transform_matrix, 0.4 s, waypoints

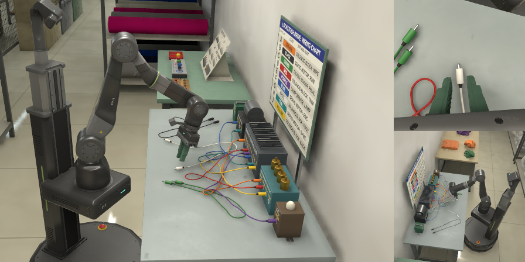R 396 166 61, -17 -24 -96, -80 60 0, 21. Base. Camera 1137 -1179 921, -40 81 -43, 88 47 5
matrix: -0.577 -0.798 -0.175 0.396 -0.762 0.603 -0.236 0.166 0.294 -0.003 -0.956 0.061; gripper: 0.021
base: 0.000 0.000 0.000

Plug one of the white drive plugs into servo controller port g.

matrix: -0.575 -0.798 -0.182 0.395 -0.760 0.603 -0.242 0.164 0.303 0.000 -0.953 0.017
